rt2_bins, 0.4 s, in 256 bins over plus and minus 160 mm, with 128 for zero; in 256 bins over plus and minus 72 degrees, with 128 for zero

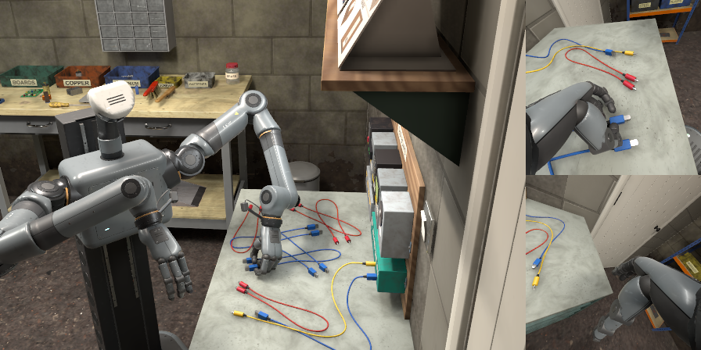R 503 -49 201, 0 0 -100, 100 0 0, 96, tips 17 -13 122, 29 106 123, 6 107 125, -18 107 121. L 371 275 7, -31 -32 -89, -94 22 25, 8, tips 17 -29 108, 26 -64 109, 6 -43 75, -13 -41 67. Base. Camera 1508 -472 1002, -74 51 -45, 58 82 -3

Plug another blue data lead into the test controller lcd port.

0 128 128 128 128 128 128 0 128 128 128 128 128 128 128 128 128 128 128 128 128 127 121 128 128 128 232 128 128 128 128 128 128 128 128 128 128 128 128 128 128 128
